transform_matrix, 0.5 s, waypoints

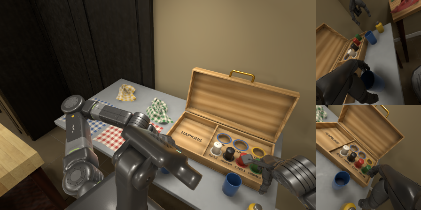R 445 -215 149, 0 0 -100, 98 21 0, 74, tips 15 2 124, 23 91 126, 7 91 126, -10 41 66, -22 40 59. L 353 119 69, 0 0 -100, -62 79 0, 74, tips 15 -2 125, 24 -91 125, 6 -92 125, -10 -40 66, -21 -40 59. Base. Camera -24 -144 724, 61 49 -62, 62 -78 -1
right matrix: -0.209 0.978 0.002 0.445 0.978 0.209 0.000 -0.215 0.000 0.002 -1.000 0.149; gripper: 0.074; thumb: 0.015 0.002 0.124; index: 0.023 0.091 0.126; middle: 0.007 0.091 0.126; ring: -0.010 0.041 0.066; little: -0.022 0.040 0.059
left matrix: -0.788 -0.615 -0.001 0.353 -0.615 0.788 -0.001 0.119 0.001 0.000 -1.000 0.069; gripper: 0.074; thumb: 0.015 -0.002 0.125; index: 0.024 -0.091 0.125; middle: 0.006 -0.092 0.125; ring: -0.010 -0.040 0.066; little: -0.021 -0.040 0.059
base: 0.000 0.000 0.000

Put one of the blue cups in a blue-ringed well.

right matrix: -0.209 0.978 0.002 0.444 0.978 0.209 0.000 -0.215 -0.001 0.002 -1.000 0.149; little: -0.021 0.040 0.059
left matrix: -0.789 -0.615 0.000 0.353 -0.615 0.789 -0.001 0.119 0.001 -0.001 -1.000 0.069; gripper: 0.058; thumb: 0.015 -0.009 0.125; index: 0.024 -0.080 0.125; middle: 0.006 -0.082 0.125; little: -0.021 -0.039 0.059
